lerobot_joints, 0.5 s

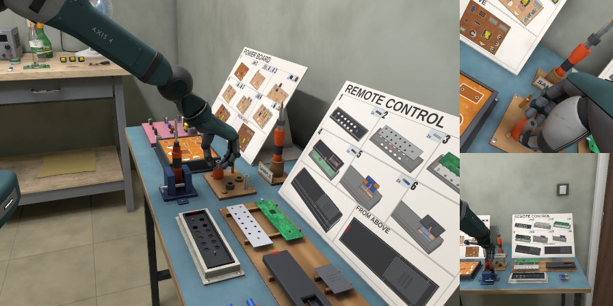R joints -22 26 101 18 12, 604 244 52, -7 10 -99, 97 22 -5, 17, tips 15 30 125, 24 62 125, 6 61 125. Torso joints 492. Base. Camera 614 -568 431, 2 92 -40, 100 -1 2
{"j1.pos": -22.1, "j2.pos": 25.7, "j3.pos": 101.1, "j4.pos": 18.5, "j5.pos": 11.9, "grip.pos": 17, "thumb_x.pos": 15.0, "thumb_y.pos": 30.0, "thumb_z.pos": 124.6, "index_x.pos": 24.2, "index_y.pos": 62.5, "index_z.pos": 125.1, "middle_x.pos": 6.2, "middle_y.pos": 60.9, "middle_z.pos": 125.3, "t1.pos": 492.4, "forward.pos": 0.0, "left.pos": 0.0, "turn_left.pos": 0.0}

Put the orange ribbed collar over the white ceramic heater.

{"j1.pos": -22.1, "j2.pos": 25.7, "j3.pos": 101.1, "j4.pos": 18.5, "j5.pos": 11.9, "grip.pos": 2, "thumb_x.pos": 15.1, "thumb_y.pos": 37.0, "thumb_z.pos": 124.4, "index_x.pos": 24.2, "index_y.pos": 54.4, "index_z.pos": 125.2, "middle_x.pos": 6.2, "middle_y.pos": 54.2, "middle_z.pos": 125.0, "t1.pos": 492.4, "forward.pos": -0.2, "left.pos": 0.0, "turn_left.pos": 0.0}
